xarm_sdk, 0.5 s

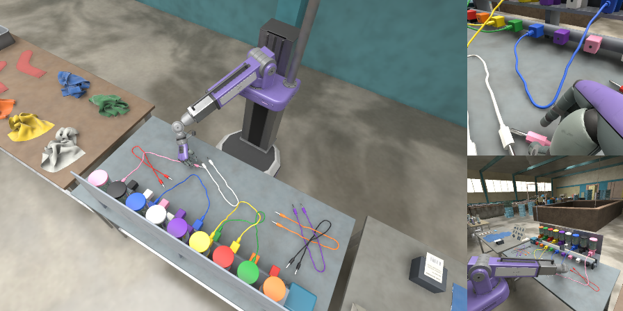R 636 -57 32, -22 52 -83, 95 30 -7, 9, tips 15 28 122, 15 67 123, 6 36 87, -9 32 78, -19 32 71. Base. Camera 1230 507 1309, -50 -26 -83, -54 84 6
arm.set_servo_cartesian([635.6, -57.1, 32.5, -175.1, -34.0, 104.6])
arm.set_gripper_position(84)
arm.move_thumb(15.1, 27.7, 121.9)
arm.move_index(15.0, 67.4, 122.8)
arm.move_middle(6.0, 36.5, 86.8)
arm.move_ring(-8.6, 31.6, 78.1)
arm.move_little(-18.5, 32.1, 70.6)
base.move(0.0, 0.0, 0.0)

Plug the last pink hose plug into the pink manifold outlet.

arm.set_servo_cartesian([633.8, -52.3, 13.2, -175.3, -33.8, 105.2])
arm.set_gripper_position(73)
arm.move_thumb(15.1, 29.3, 121.9)
arm.move_index(15.1, 65.1, 122.4)
arm.move_middle(6.0, 36.6, 87.0)
arm.move_ring(-8.8, 30.8, 77.4)
arm.move_little(-17.9, 32.9, 70.7)
base.move(-0.1, 0.2, 0.0)
